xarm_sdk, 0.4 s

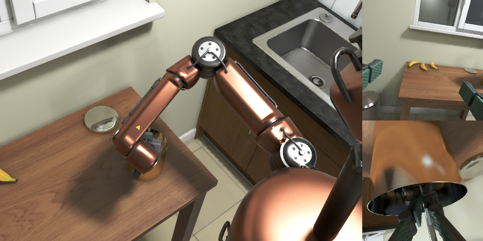R 520 -373 873, 8 -73 -68, 99 13 -2, 5. L 539 475 1064, 71 -70 -7, -71 -70 -12, 138. Camera 392 465 2034, 2 -64 -77, -97 -19 13
right.set_servo_cartesian([519.8, -372.9, 873.1, -178.5, 46.9, 98.5])
right.set_gripper_position(34)
left.set_servo_cartesian([539.1, 475.2, 1064.1, -120.2, -81.9, -104.9])
left.set_gripper_position(850)

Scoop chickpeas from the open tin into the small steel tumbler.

right.set_servo_cartesian([518.3, -364.9, 850.2, -178.4, 43.8, 98.6])
right.set_gripper_position(1)
left.set_servo_cartesian([538.9, 475.4, 1064.7, -119.8, -81.9, -105.4])
